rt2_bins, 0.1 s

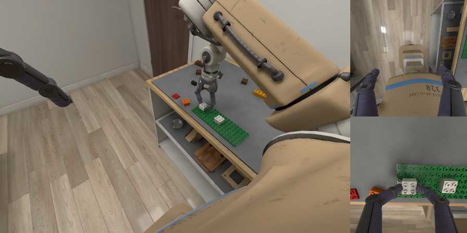R 394 -461 46, -2 0 -100, -100 0 2, 24, tips 0 -20 145, 0 21 146. L 279 51 399, 0 0 -100, 0 -100 0, 126, tips 0 75 146, 0 -74 147. Base. Head -38 48. Camera 88 -50 512, 53 -41 -74, -62 -79 0

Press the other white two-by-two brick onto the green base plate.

0 128 128 127 128 128 128 235 128 128 128 128 128 128 128 128 128 128 128 128 0 128 128 128 128 128 128 128 128 128 128 128
